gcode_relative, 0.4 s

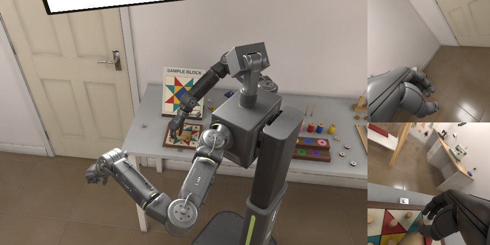R 432 -17 52, 0 0 -100, 13 99 0, 17, tips 13 24 105, 20 54 105, 5 54 105, -9 33 54, -19 34 48. L 360 520 247, 1 0 -100, -98 -21 0, 17, tips 13 -25 104, 20 -54 105, 5 -54 105, -8 -33 56, -18 -33 50. Base. Camera -379 920 1200, 48 -59 -65, -78 -63 -1

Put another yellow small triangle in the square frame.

T1 G91 G1 X-12.4 Y-65.6 Z21.1 A0.0 B0.4 C-13.2 S16.8
T1 M100 (ring) 0.0 0.9 0.6
T1 M100 (little) 0.8 -1.0 2.4
